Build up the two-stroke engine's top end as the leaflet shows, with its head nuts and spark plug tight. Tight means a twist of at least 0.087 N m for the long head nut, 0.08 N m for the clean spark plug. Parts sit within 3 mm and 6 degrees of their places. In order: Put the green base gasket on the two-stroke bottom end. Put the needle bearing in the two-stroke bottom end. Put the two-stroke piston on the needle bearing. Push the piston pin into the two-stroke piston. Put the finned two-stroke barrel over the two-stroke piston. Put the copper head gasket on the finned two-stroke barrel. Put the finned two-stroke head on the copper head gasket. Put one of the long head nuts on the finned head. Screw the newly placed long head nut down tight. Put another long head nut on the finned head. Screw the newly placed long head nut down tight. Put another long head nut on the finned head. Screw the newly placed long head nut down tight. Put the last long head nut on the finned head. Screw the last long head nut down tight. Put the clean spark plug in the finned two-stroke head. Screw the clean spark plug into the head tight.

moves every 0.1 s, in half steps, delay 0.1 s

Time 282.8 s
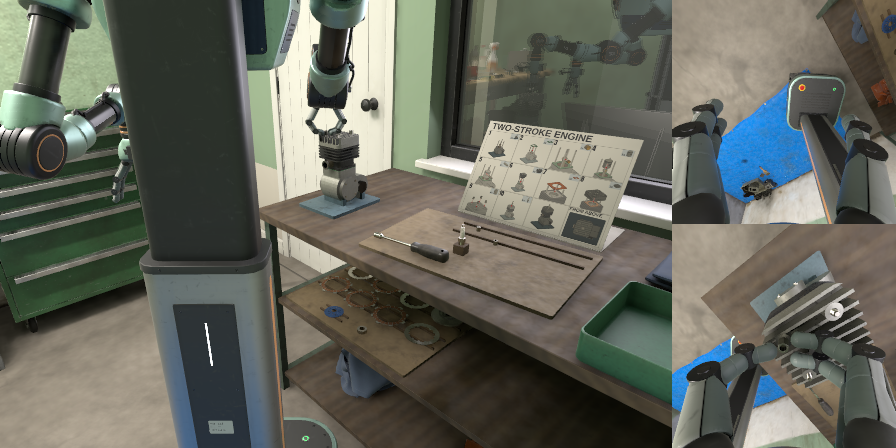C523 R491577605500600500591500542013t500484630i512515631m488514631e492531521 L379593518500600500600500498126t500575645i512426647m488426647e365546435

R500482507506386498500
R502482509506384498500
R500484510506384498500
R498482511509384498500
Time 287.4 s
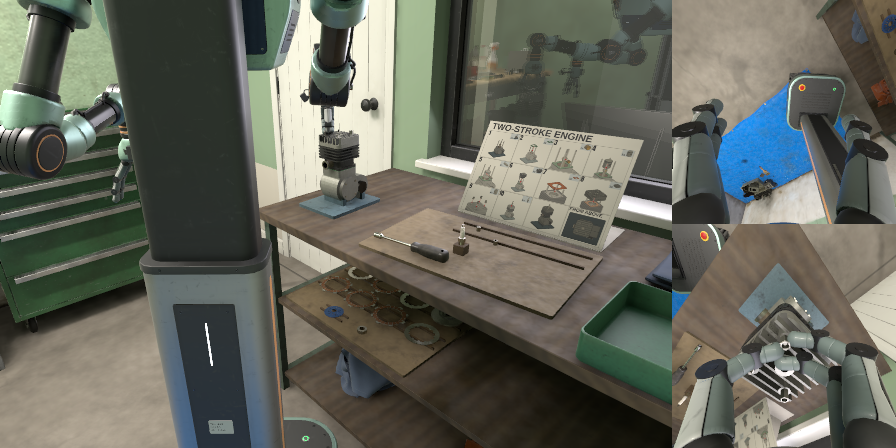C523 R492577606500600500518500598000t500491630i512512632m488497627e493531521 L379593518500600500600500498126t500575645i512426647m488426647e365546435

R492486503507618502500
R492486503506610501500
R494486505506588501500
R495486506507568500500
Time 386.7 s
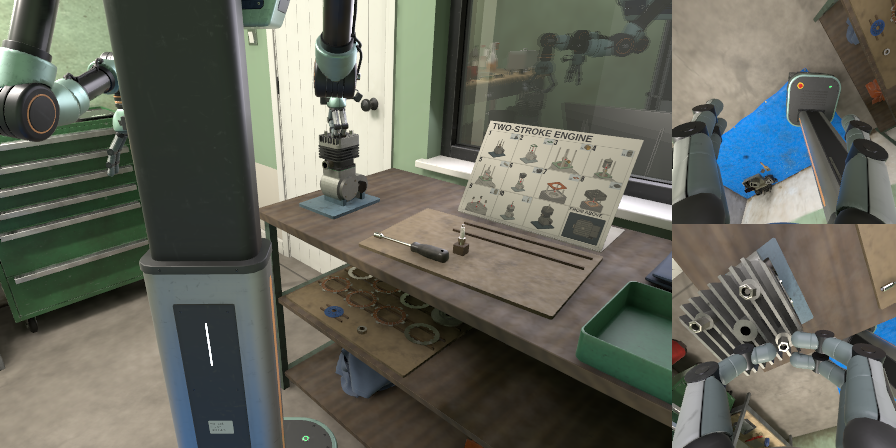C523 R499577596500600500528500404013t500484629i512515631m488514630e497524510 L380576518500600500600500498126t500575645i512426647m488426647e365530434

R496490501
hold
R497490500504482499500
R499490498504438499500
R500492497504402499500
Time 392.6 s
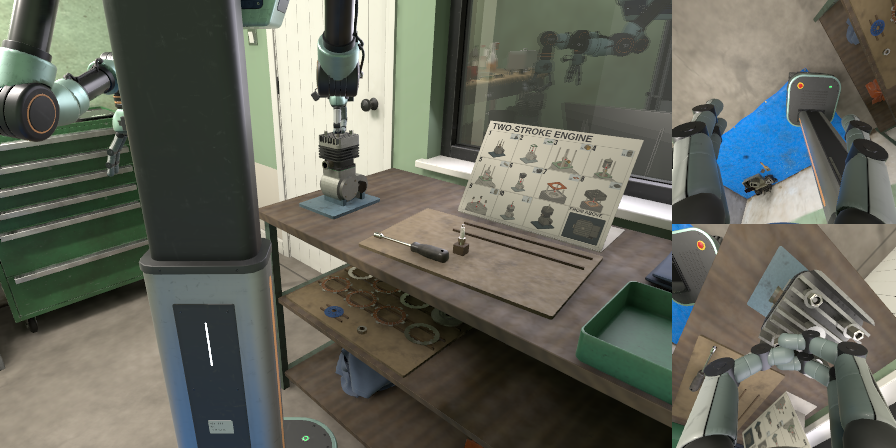C523 R501575597500600502534499594000t500501624i512502629m488498627e499524511 L379576518500600500600500498126t500575645i512426647m488426647e365530434

R496502485501618502500t500496504i500500501m500503503
R496502488503612500500t500493506i500506504m500506504
R496502491503588500500
R498504494501566502500t500498502i500502501m500501500
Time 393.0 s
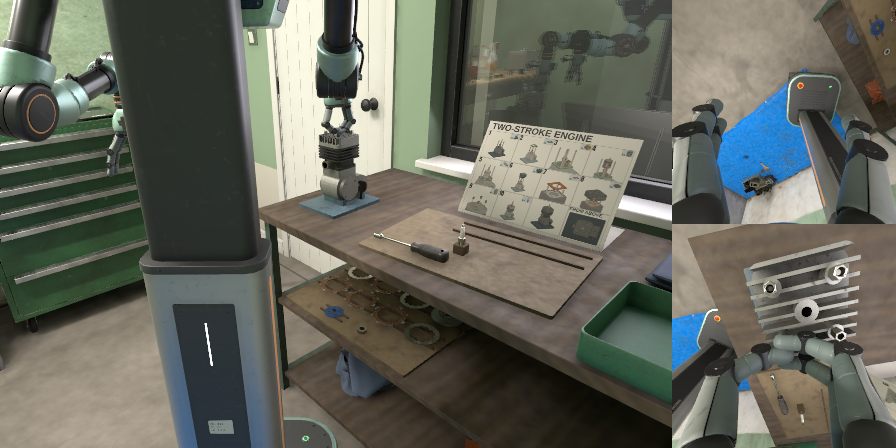C523 R500575596500600502590499545000t500501625i512499628m488500628e498524510 L379576518500600500600500498126t500575645i512426647m488426647e365530434

R498504494501558502500t500499502i500501501m500499500
R497504492500558500500t500500501i500499500
R497504492502558499500t500501501m500498499
R495504494502558499500t500500502i500501501m500499500
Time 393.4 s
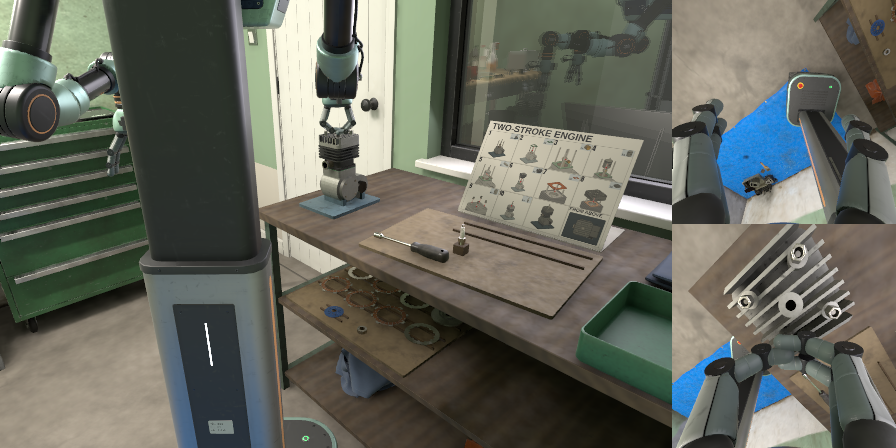C523 R500575596500600502600500504000t500501624i512498627m488500628e498524510 L380576518500600500600500498126t500575645i512426647m488426647e365530434

R494504492501558502500t500499503m500500501
R494502492501558502500t500498503
R494504492501556502500t500497503i500503502m500501501
R492504493500558500500t500496504m500502502
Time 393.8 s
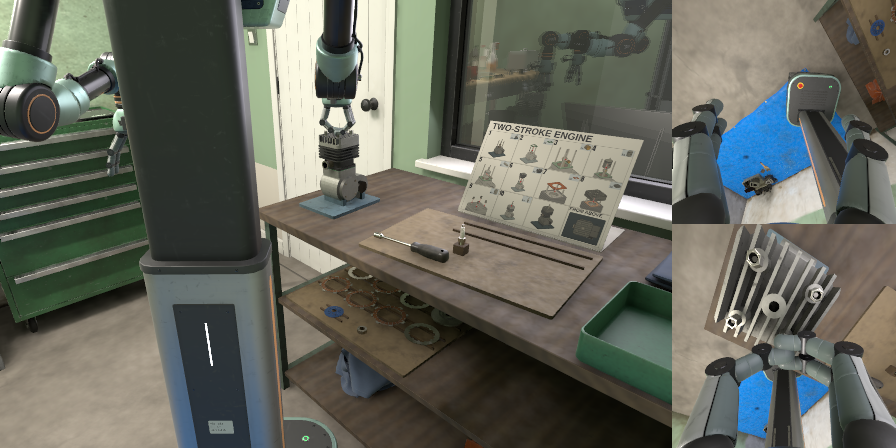C523 R500575596500600502593501463000t500501624i512499627m488500628e498524510 L380576518500600500600500498126t500575645i512426647m488426647e365530434

R492504493501558502500t500497503m500501501
R491504494501556502500t500498502i500501501m500500501
R491502494501556502500t500499502
R491502494501558502500m500499500
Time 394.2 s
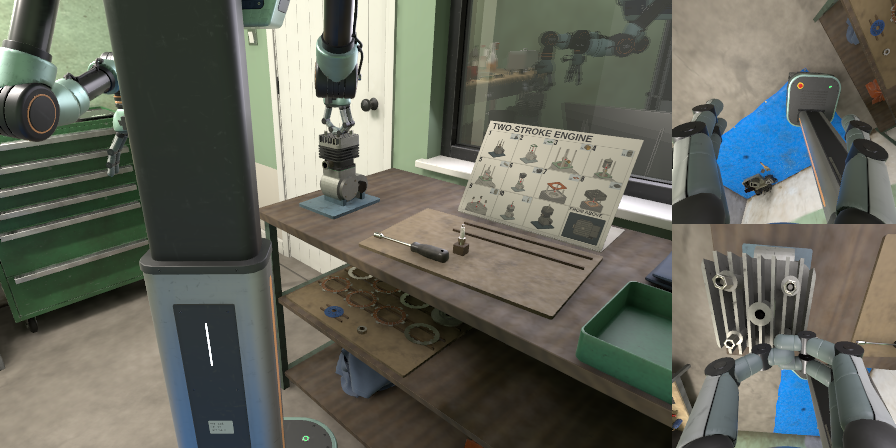C523 R500575596500600501570501428000t500501624i512499627m488500628e497524510 L380576518500600500600500498126t500575645i512426647m488426647e365530434

R489502496503556500500m500500501
R489502496503548500500
R489502496501528502500t500498503
hold
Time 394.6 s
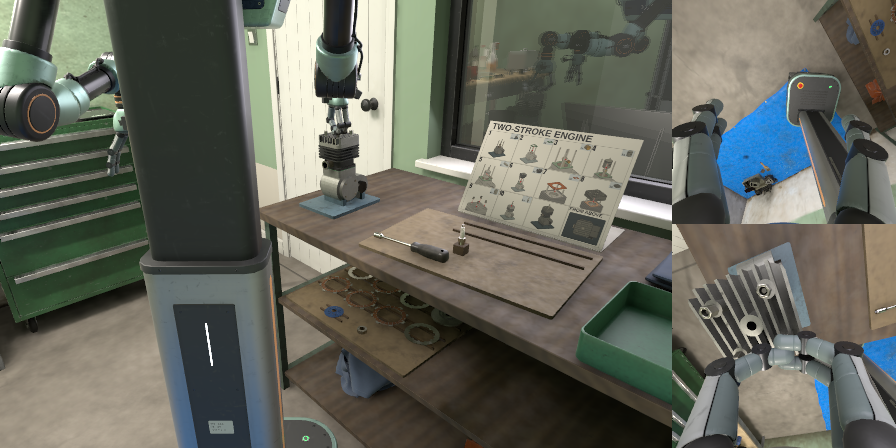C523 R500575596501600501543501410000t500501624i512499627m488500628e497524510 L380576518500600500600500498126t500575645i512426647m488426647e365530434

hold
R496492501504500499500
hold
Rt500496503i500503502m500503501
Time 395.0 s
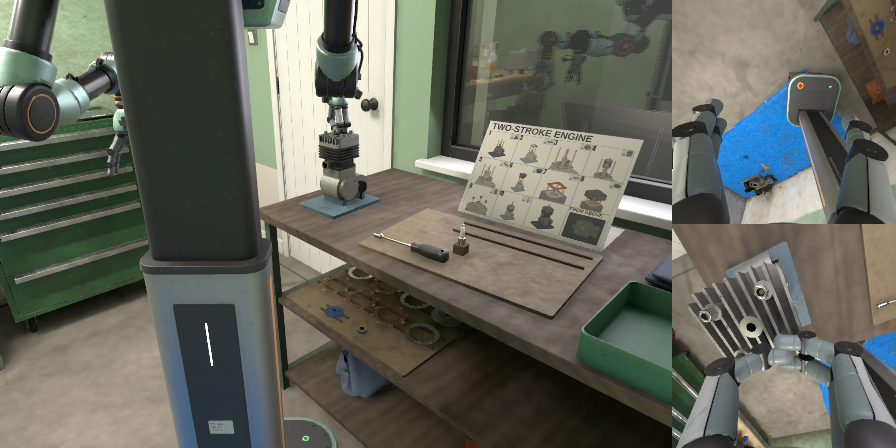C523 R500575596501600501542501409000t500501625i512499628m488500629e497524510 L380576518500600500600500498126t500575645i512426647m488426647e365530434

Rt500494505i500505503m500504502
R497492500
Rt500496503i500503501m500502501
Rt500496504i500503502
Rt500495504i500504502m500503502
hold
R497492500t500494504i500505502m500504502
Rt500493504m500505502
Rt500493503i500506502
Rt500495502i500504501m500504501
hold
Rt500491503i500509502m500508502
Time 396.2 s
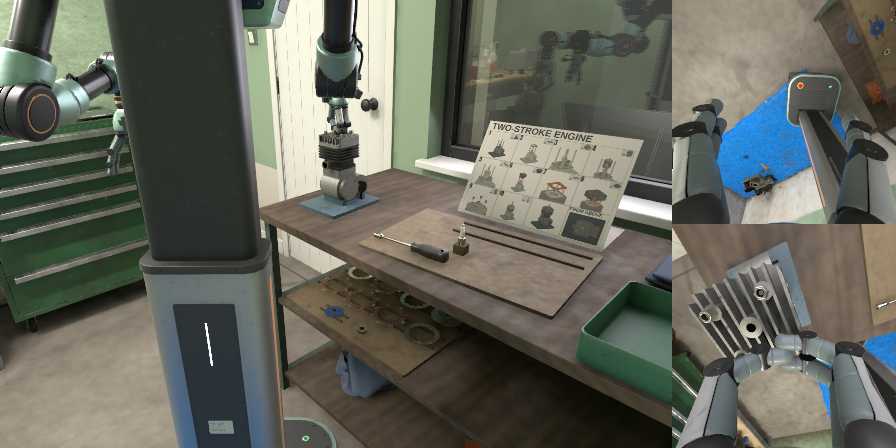C523 R500575596500600501542501409000t500500624i512500627m488501627e498524510 L380576518500600500600500498126t500575645i512426647m488426647e365530434

Rt500484504i500515503m500514503
Rt500480505i500518504m500517504
Ri500518505m500518505
Ri500509502m500509502
Rt500497501m500503500
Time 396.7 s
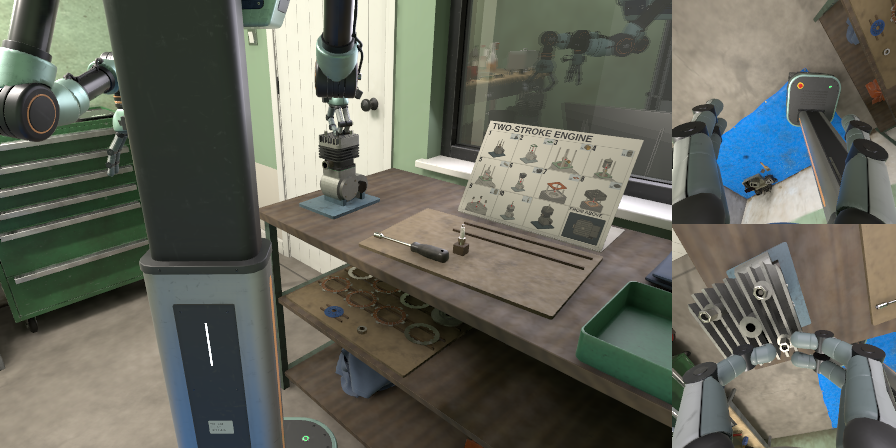C523 R500575596500600501542501409019t500481629i512517631m488517631e498524510 L380576518500600500600500498126t500575645i512426647m488426647e365530434

Rt500501501i500499500m500499500
hold
Rt500502500
Rm500499500
Rt500501500i500499500m500499500
Rt500501500
Rt500501500m500499500
R498492501503498500500t500502500i500499500m500499500
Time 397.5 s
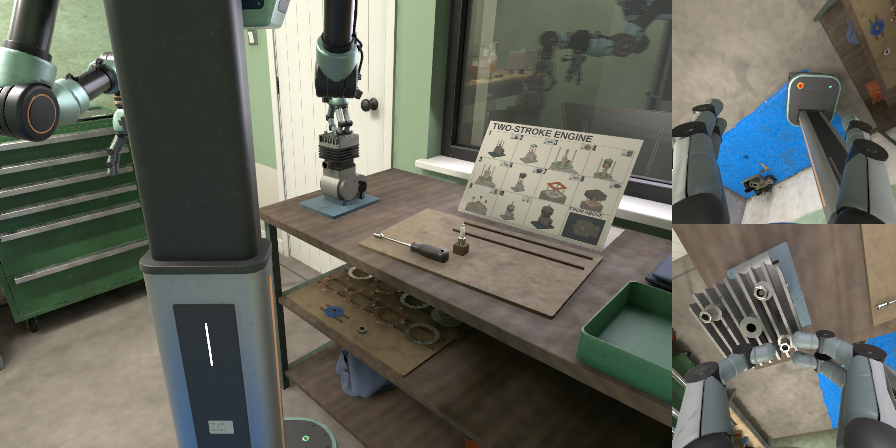C523 R500575596500600502542501409016t500483629i512516631m488516631e498524510 L380576518500600500600500498126t500575645i512426647m488426647e365530434

Rt500501500
hold
hold
R492492496
R488494494
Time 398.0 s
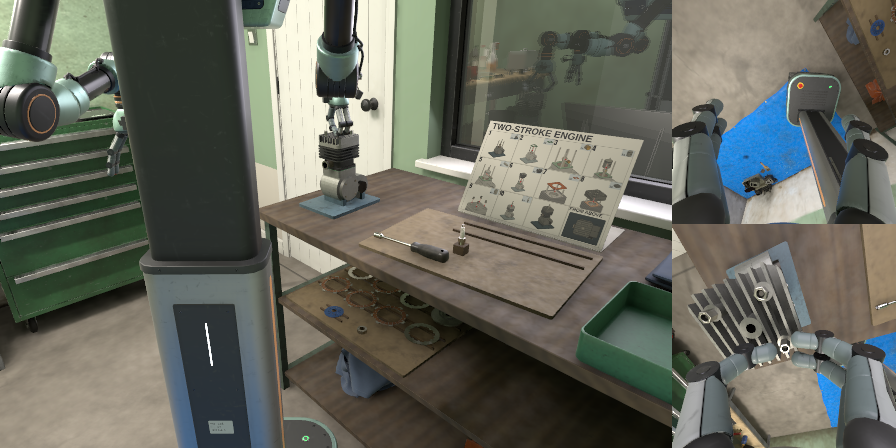C523 R500575596500600501543501410014t500484629i512515631m488515631e498524510 L380576518500600500600500498126t500575645i512426647m488426647e365530434

R489490496502500499500
R493484498
hold
hold
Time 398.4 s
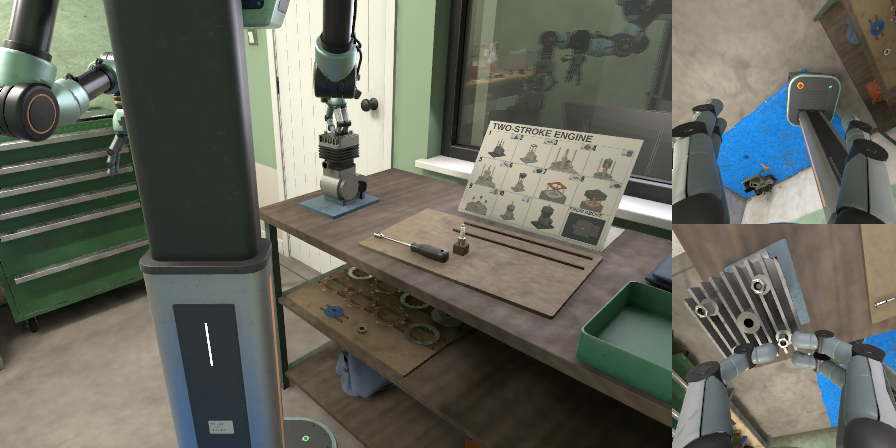C523 R499574595500600501543500410014t500484629i512515631m488515631e497524510 L379576518500600500600500498126t500575645i512426647m488426647e365530434

hold
R497492502
R497492502503500500500
R497500502
R497508500503492500500
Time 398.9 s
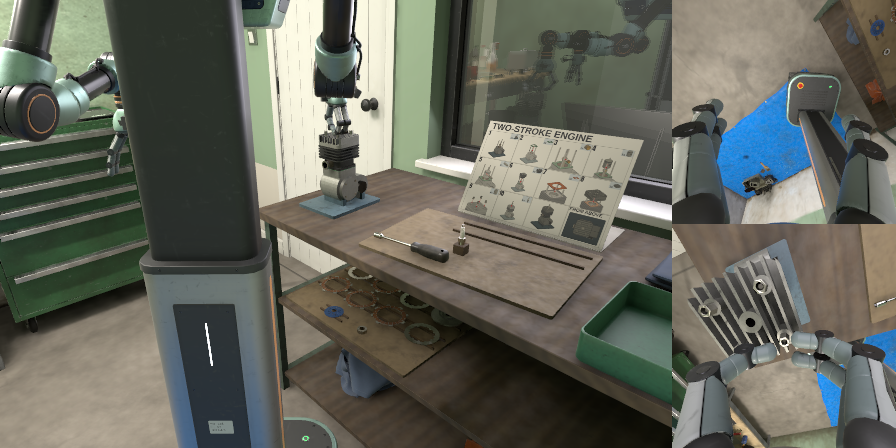C523 R499575596500600500543500409014t500484629i512515631m488515631e497524510 L380576518500600500600500498126t500575645i512426647m488426647e365530434

R499504498503452500500
R499496496504410499500
R502494496504388499500
R502492496503384498500
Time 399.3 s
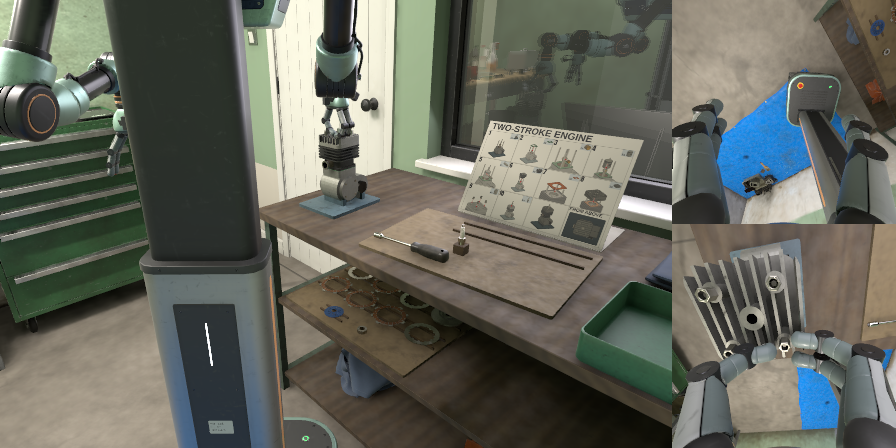C523 R499577595500600500576501435014t500484629i512515631m488515631e498524509 L380576518500600500600500498126t500575645i512426647m488426647e365530434

R503492498503384498500
R503492500504384499500
R504492502504386499500
R502490503503386498500
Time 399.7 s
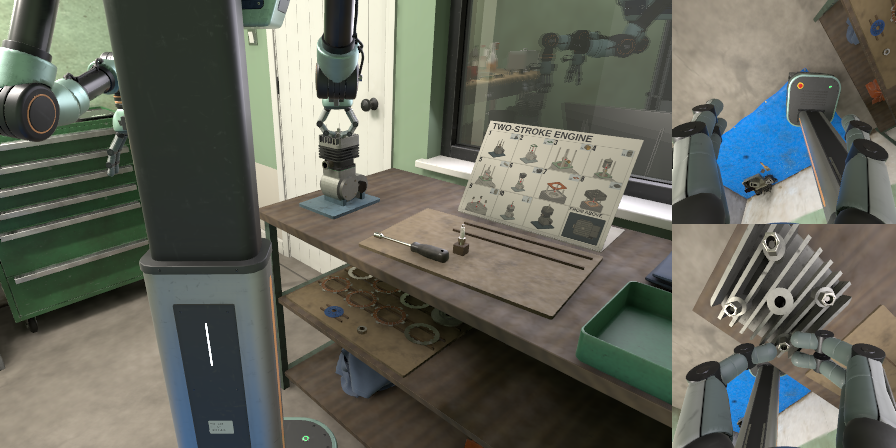C523 R500577595499600500599500513014t500484629i512515631m488515631e499525509 L380576518500600500600500498126t500575645i512426647m488426647e365530434

R501490504503384498500
R501490504504386499500
R501490504504386499500
R499490506504390499500t500504500i500495500m500495500
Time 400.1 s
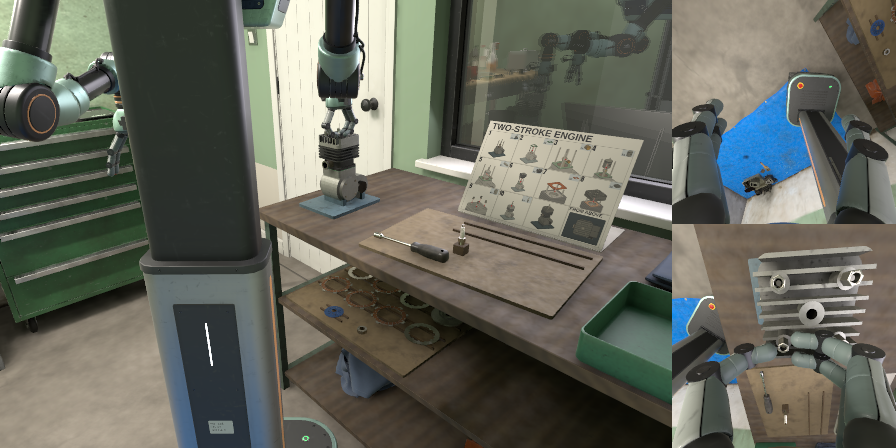C523 R502577596500600500557500582014t500484629i512515631m488515631e499524510 L380576518500600500600500498126t500575645i512426647m488426647e365530434

R496490505504430499500
R498488504504472499500t500504500i500495500m500495500
R497488502t500504500i500494499m500495499
Rt500499500i500499500m500495500
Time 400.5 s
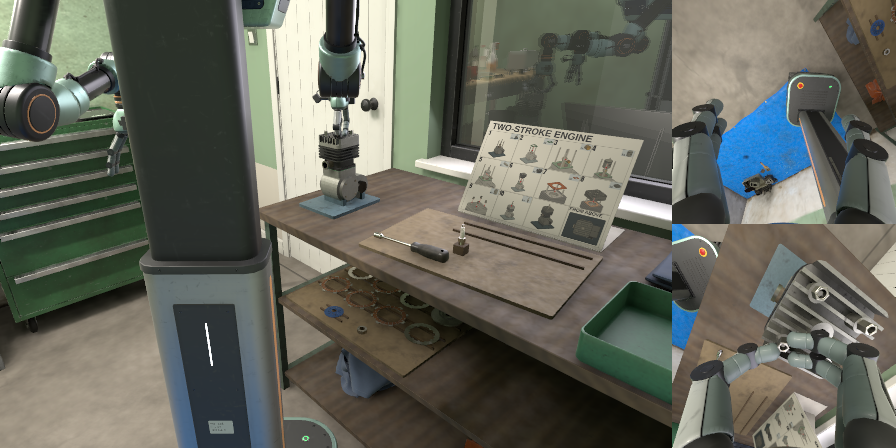C523 R502577596500600500519500598006t500488630i512510631m488510631e499524511 L380576518500600500600500498126t500575645i512426647m488426647e365530434

Rm500495500
Rt500506496i500494496m500496497
Rt500514491i500488492m500492493
Rt500514490i500487492m500492493
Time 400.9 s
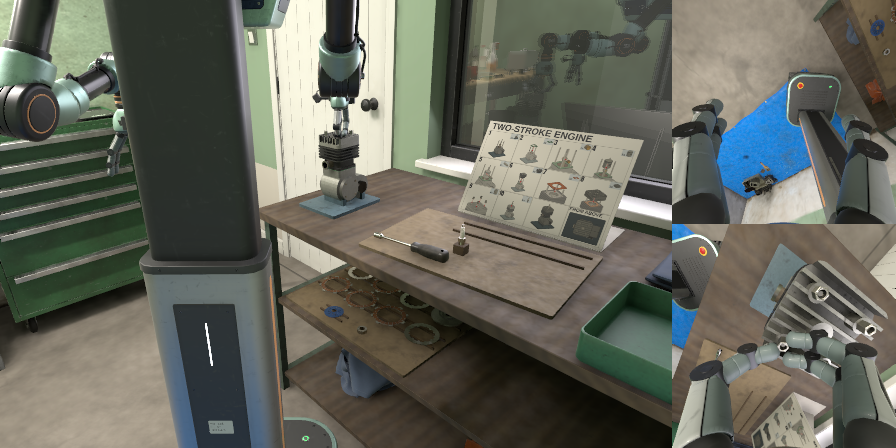C523 R502577596500600500519500598002t500488629i512510631m488504629e499524511 L380576518500600500600500498126t500575645i512426647m488426647e365530434

Rt500512492m500495497
Rt500513491i500484492m500496499
Rt500514491i500484491
Rt500515490i500483491m500495498
R498488504504504499500t500518487i500480488m500494496
R497490502504524499500
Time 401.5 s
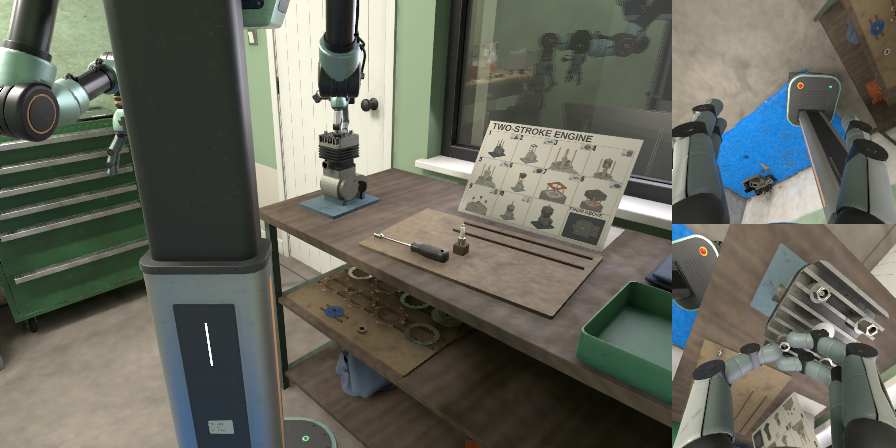C523 R502577596500600500519500598000t500490629i512511631m488499626e499524510 L380576518500600500600500498126t500575645i512426647m488426647e365530434

R497490502504544499500i500479488m500493496
R496490501504556499500t500518487
R496490501504560499500
R496492501504560499500
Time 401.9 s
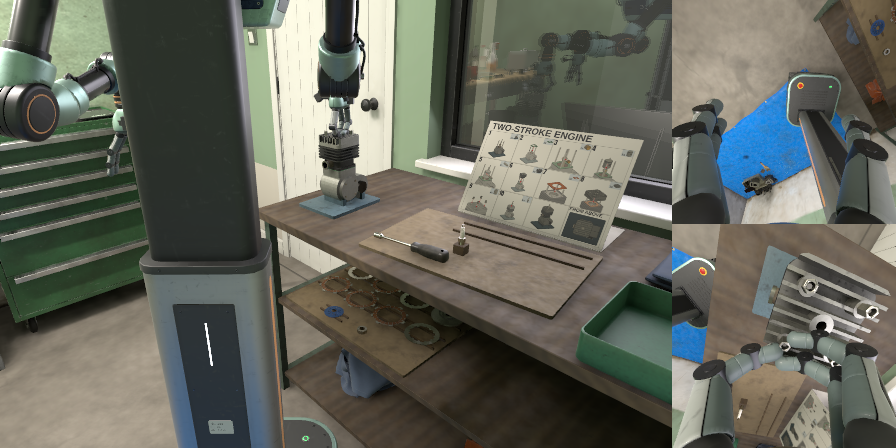C523 R501577595500600500549500587000t500490630i512511632m488498627e499524510 L379576518500600500600500498126t500575645i512426647m488426647e365530435

R496492501503558500500t500519486i500478487m500493495
R496492501503560500500
R496492501503560500500
R496494501504558499500
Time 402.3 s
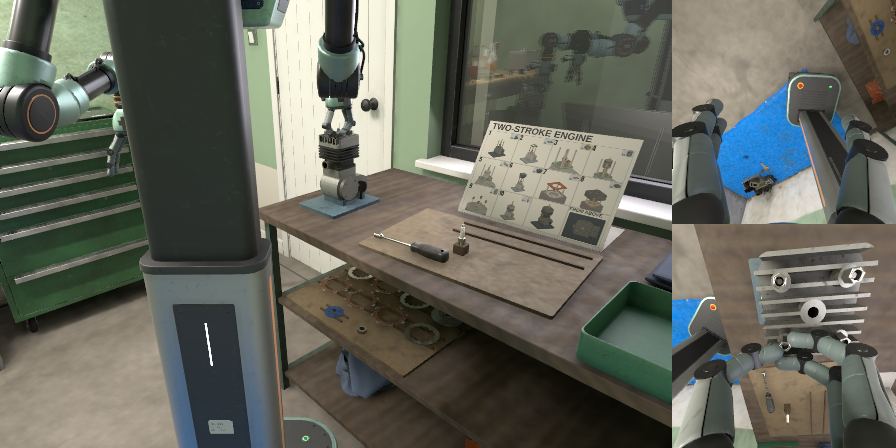C523 R501577595500600500581500559000t500491630i512511632m488498627e499524510 L379576518500600500600500498126t500575645i512426647m488426647e365530435

R496494501504560499500
R496494501504560499500
R496494501503560500500
R497494502503558500500
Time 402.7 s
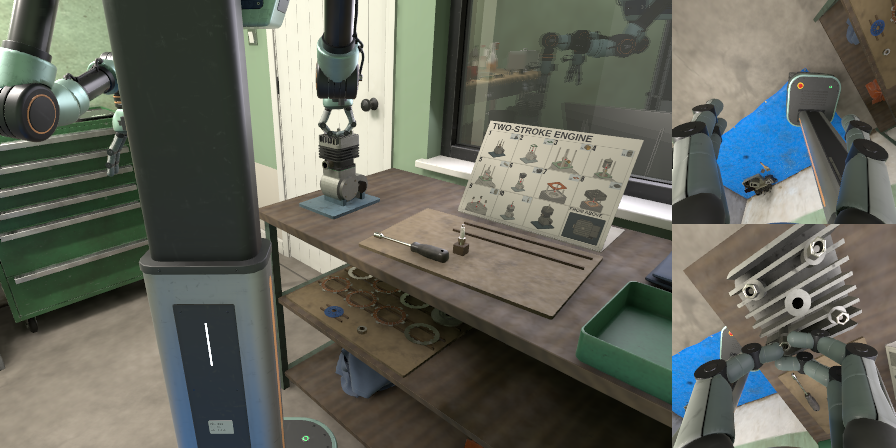C523 R500577595500600500598500520000t500491630i512511632m488498627e498525509 L379576518500600500600500498126t500575645i512426647m488426647e365530435

R496494501503558500500
R496494501503560500500
R496494501503560500500
R497494502503558500500
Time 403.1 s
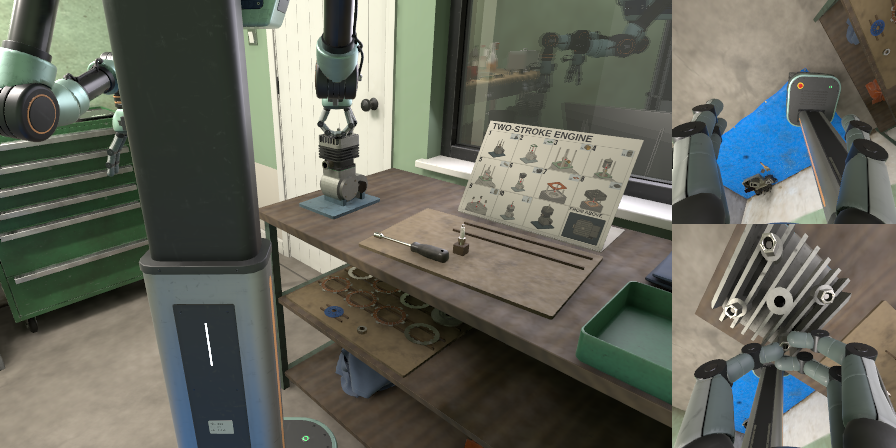C523 R500577595500600500597500478000t500491630i512511632m488498627e498525509 L379576518500600500600500498126t500575645i512426647m488426647e365530435

R497494502503556500500
R497494502504546499500
R498494501504530499500
R497492500503500500500 L492502496
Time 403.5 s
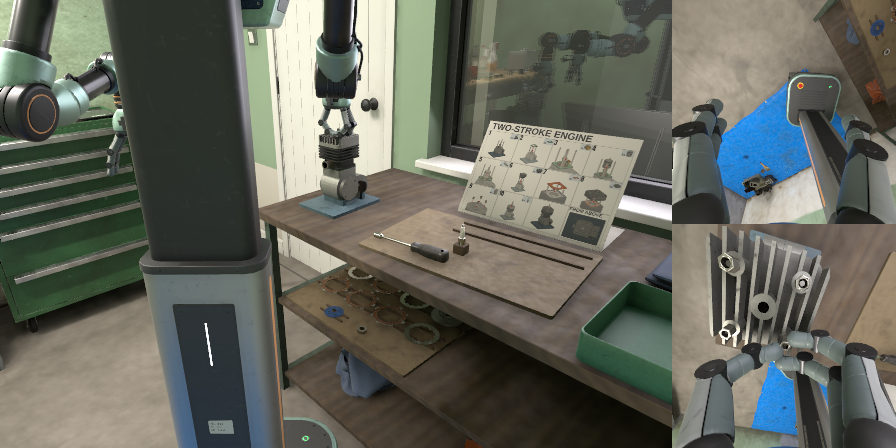C523 R499577595500600501584500446000t500491630i512512632m488498627e497524509 L379576518500600500600500498126t500575645i512426647m488426647e365530434

hold
Ri500476485 L492504496
hold
hold
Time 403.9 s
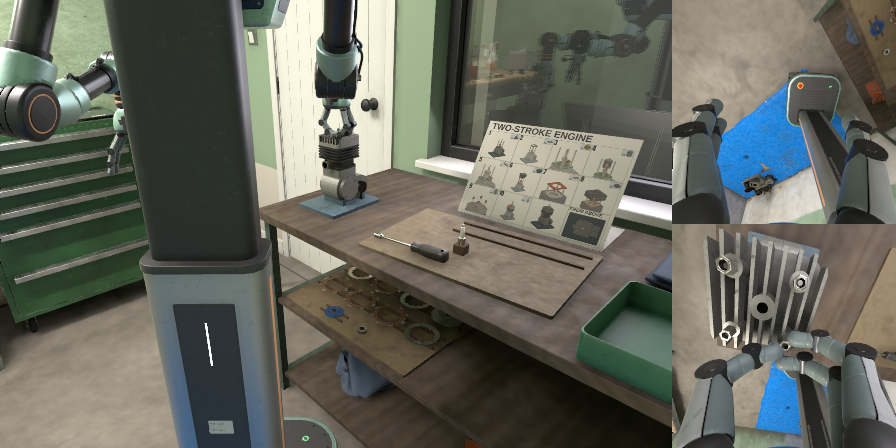C523 R499576595500600500585500448000t500491630i512511633m488498627e498524510 L380576518500600500600500498126t500575645i512426647m488426647e366530434

R497494500504502499500
R497494500504516499500
R499494498502530499500
R499494498502524499500
R499494498503510500500
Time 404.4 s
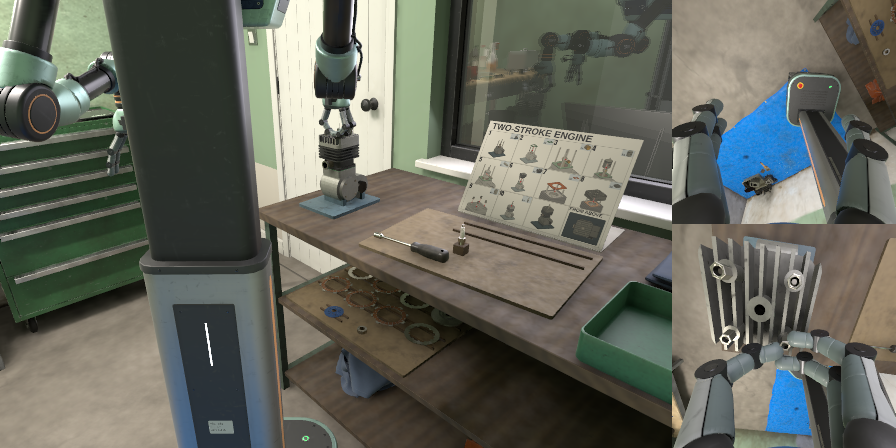C523 R499576595500600500577500437000t500491630i512511633m488498627e497524510 L380576518500600500600500498126t500575645i512426647m488426647e366530434

hold
hold
Rt500515489i500482489m500494496
Rt500505497i500493497m500498499
Rt500499500i500501500m500501500
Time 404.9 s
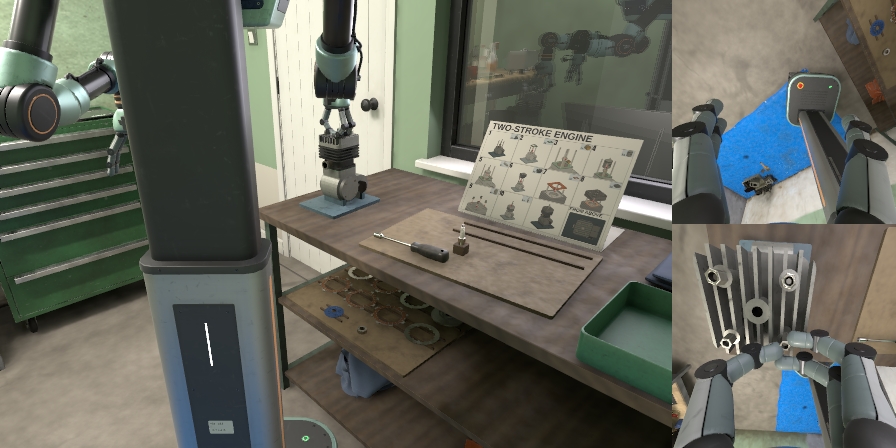C523 R499576595500600500576500435000t500491630i512511633m488498627e497524510 L380576518500600500600500498126t500575645i512426647m488426647e366530434

Rt500498500i500502500m500502500
Rt500497500i500504500m500504500
Rt500496500i500505500m500505500
Rt500494499i500507499m500514502
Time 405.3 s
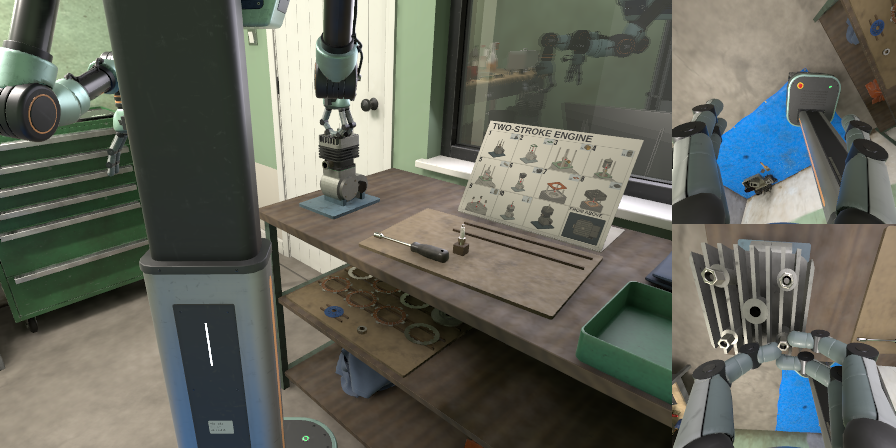C523 R499577595500600500576500435002t500488631i512513632m488500627e497525509 L380576518500600500600500498126t500575645i512426647m488426647e366530434

Rt500496499i500504498m500513502
Ri500501498m500511502
hold
Ri500499500m500503501
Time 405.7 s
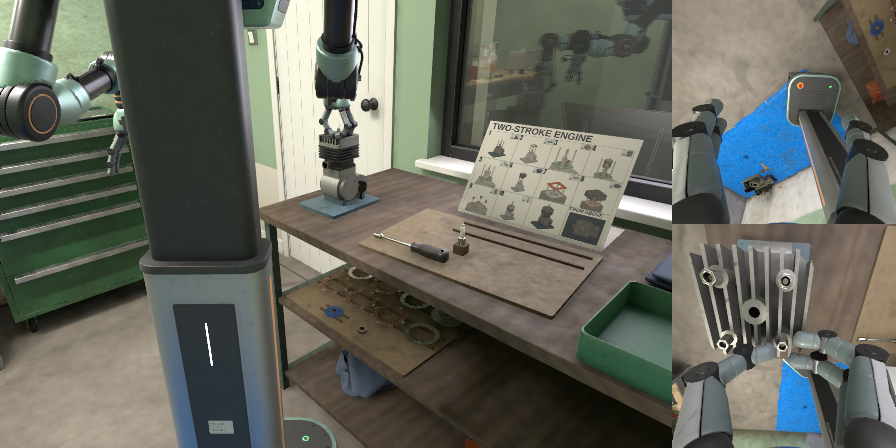C523 R500577595500600500576500435015t500483630i512517631m488514630e498525509 L380576518500600500600500498126t500575645i512426647m488426647e366530434

Ri500499500
Ri500499500
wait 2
R497470500
R497452500
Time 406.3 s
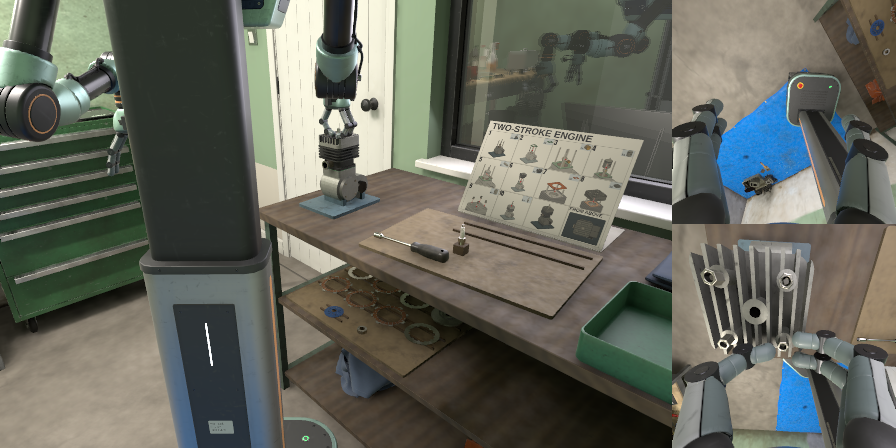C523 R500575595500600500576500435016t500483630i512516630m488515630e497524509 L380576518500600500600500498126t500575645i512426647m488426647e366530434

R497450500
R496464498502498499500
R494478499
hold
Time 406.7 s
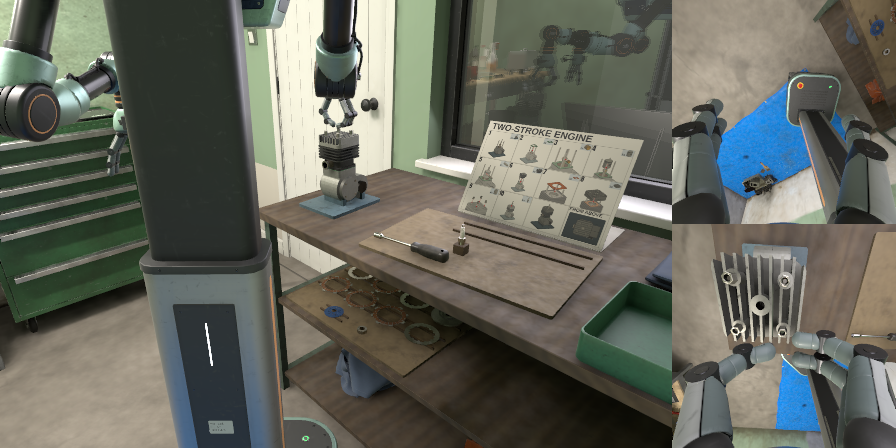C523 R499569595500600500576500435016t500483630i512516630m488515630e497524510 L380576518500600500600500498126t500575645i512426647m488426647e366530434

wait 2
Rm500500501
Rt500494507i500506507m500507507
Rt500476516i500524516m500524516
Rt500457517i500539517m500539517
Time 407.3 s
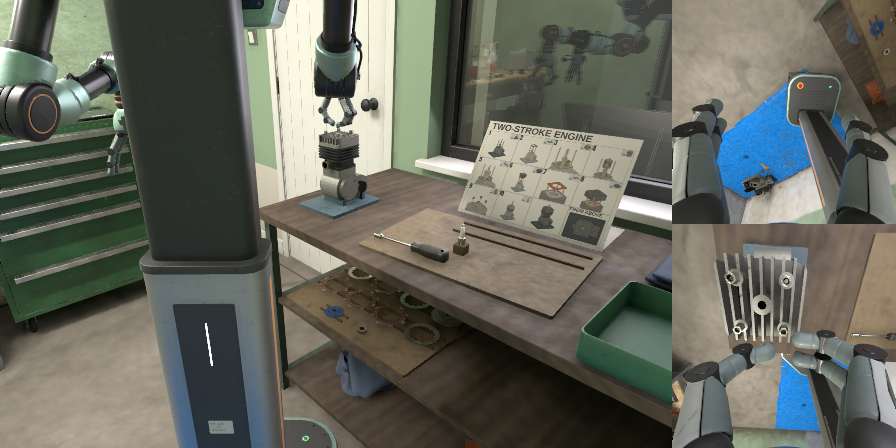C523 R499568595500600500576500435023t500479634i512520635m488519635e497524511 L380576518500600500600500498126t500575645i512426647m488426647e366530434

Rt500455509i500545509m500545509
Rt500466501m500532502
Rt500481497i500520498m500520498
Ri500510498m500510498
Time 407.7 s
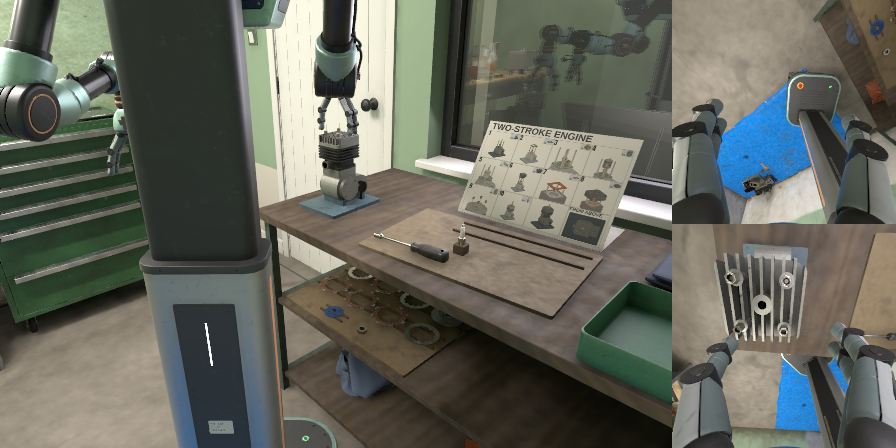C523 R499568595500600500576500435120t500430647i512566648m488567648e497524511 L380576518500600500600500498126t500575645i512426647m488426647e366530434

hold
R502494496t500504499i500497499m500498499
R520488487502490499500t500512500i500489500m500489500
R545482476502476499500t500512500i500489500
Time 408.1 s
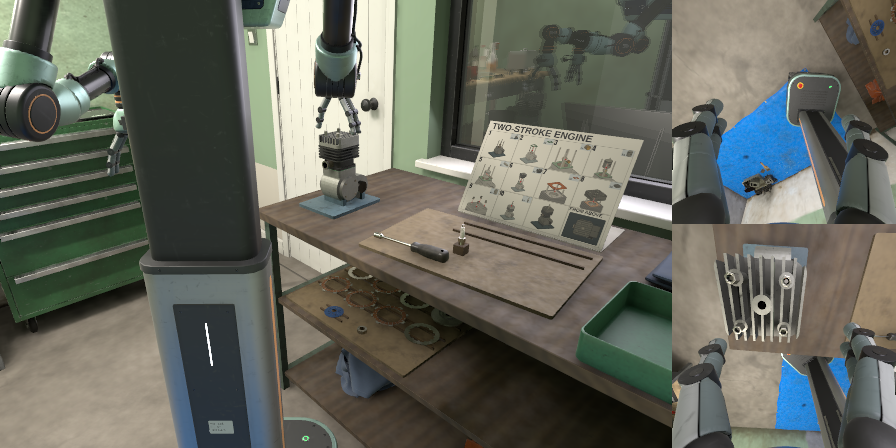C523 R500568595500600500577500436125t500428646i512570647m488570647e498524510 L380576518500600500600500498126t500575645i512426647m488426647e366530434

R578486464500462500500t500510500i500489500m500490500
R601494454500450500500t500507499i500489499m500490499
R610504444500446500500t500505499i500489499m500490499
R611512438500442500500t500505500i500489500m500490500
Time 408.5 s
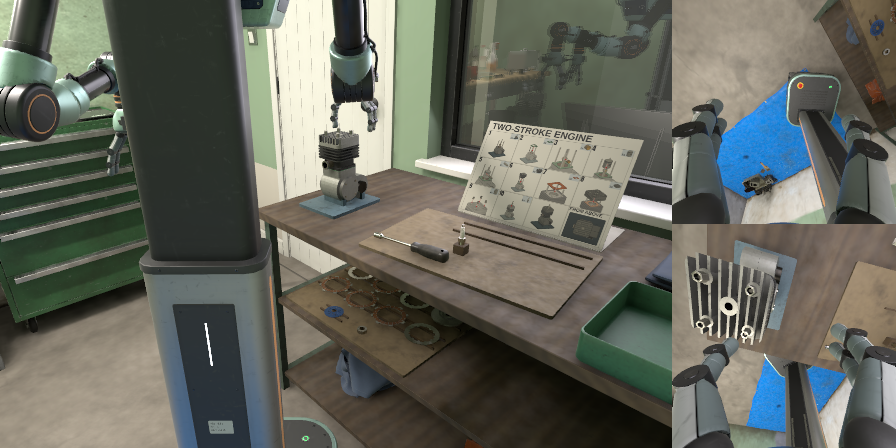C523 R518566587500600500592500461097t500442646i512555647m488556647e515527503 L380576518500600500600500498126t500575645i512426647m488426647e366530434

R604528429500442500500t500506500i500487500m500488500
R595540423500444500500t500508500i500487500m500488500
R591546418500444500500t500509500i500488500m500488500
R588546418502444499500t500509500i500488500m500488500
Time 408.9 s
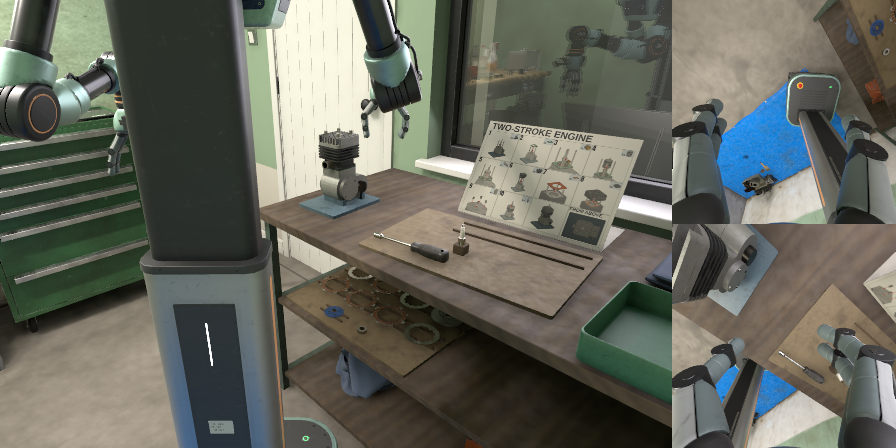C523 R539572573500600500600500503076t500449645i512540646m488543647e536527486 L380576518500600500600500498126t500575645i512426647m488426647e365530434

R588548413502444499500t500508500i500488500m500488500
R584548409502442499500t500508500i500488500m500488500
R577548404502442499500t500510500i500495500m500489500
R573548397500442497500t500512500i500495500m500495500
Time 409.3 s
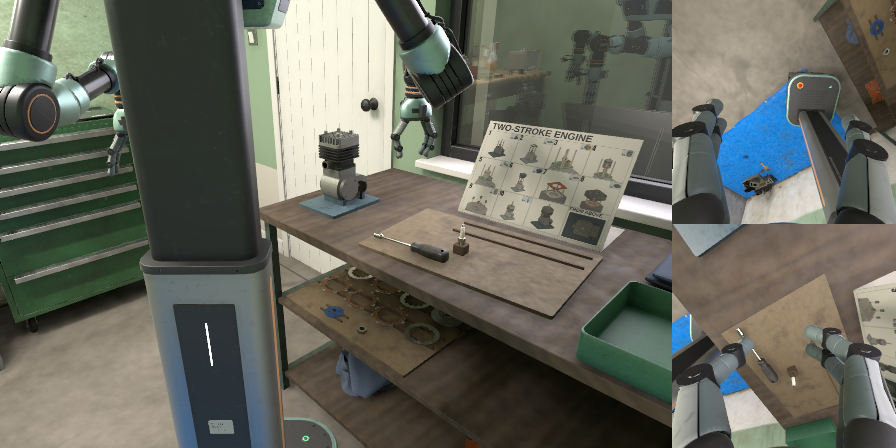C523 R557583555500600500589500545052t500459645i512527647m488529647e555518467 L380576518500600500600500498126t500575645i512426647m488426647e365530435

R566548392500440497500t500512500i500497500m500496500
R559548390500440497500i500499500m500499500
R551548388500442497500t500507498i500493498m500492498
R543550385502442499500t500503500i500499500m500499500
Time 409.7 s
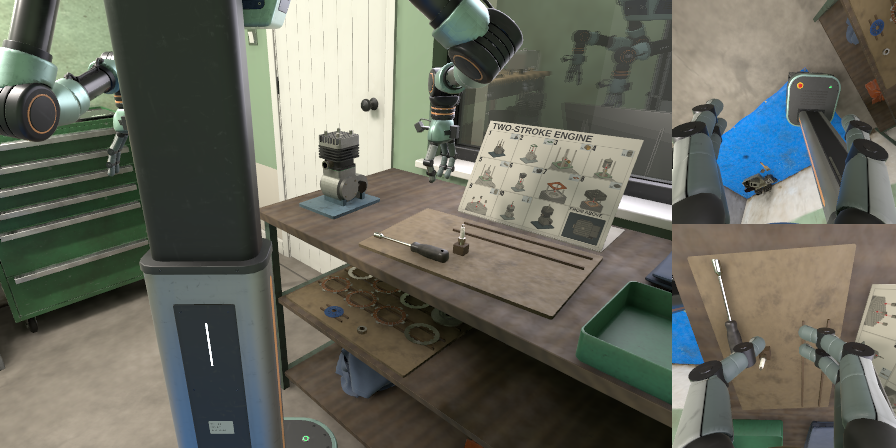C523 R569593534500600500562500579035t500472645i512524646m488524647e566504452 L380576518500600500600500498126t500575645i512426647m488426647e365530435

R534548389502448499500t500507499i500495499m500495499
R528544401500456497500t500516495i500489497m500489497
R521544419500464497500t500502500i500499500m500499500
R514540442502474499500t500496502i500505502m500505502
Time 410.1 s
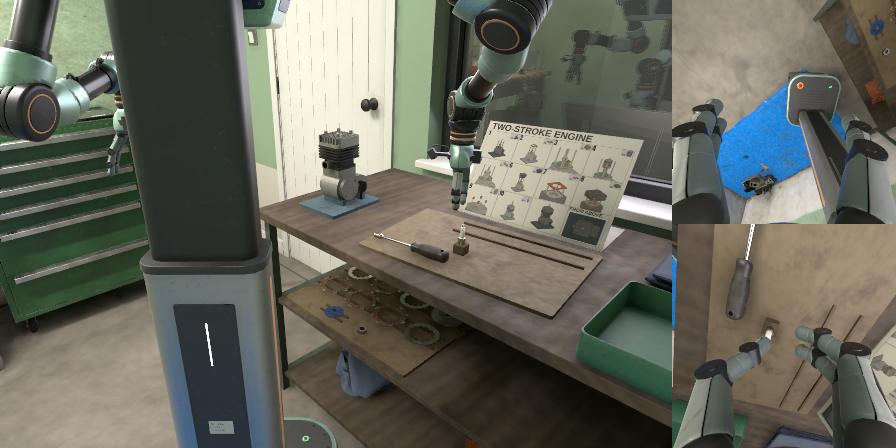C523 R576604513500600500529500596015t500483643i512516644m488515645e569496444 L380576518500600500600500498126t500575645i512426647m488426647e365530435

R506532465500486500500m500508502
R502522486i500505501
R499512496
R499502496500500497500
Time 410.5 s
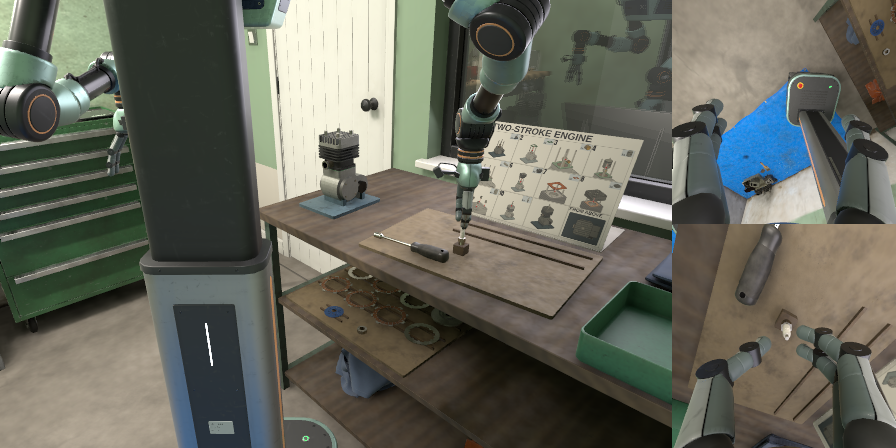C523 R577611508499600500521500598029t500477646i512523647m488522647e566501442 L380576518500600500600500498126t500575645i512426647m488426647e365530435

hold
hold
hold
hold
hold
